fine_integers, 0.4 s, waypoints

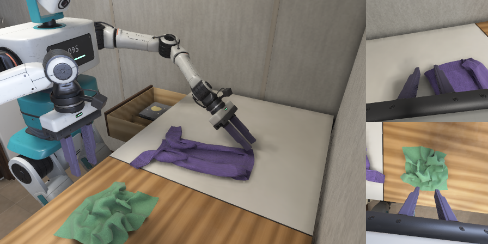R 399 -298 972, 0 0 -100, -12 -99 0, 43. L 749 148 841, 77 -10 -64, -12 -99 0, 40. Base. Camera 841 -700 1417, -33 79 -51, 92 38 -1
39927,-29848,97226,31321,-1951,-47,4296,74912,14809,84102,27876,-1718,13138,4022,0,0,0

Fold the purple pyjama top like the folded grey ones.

39922,-29850,97227,31320,-1953,-50,4296,75191,15026,81574,27755,-1723,13431,3722,-21,0,0
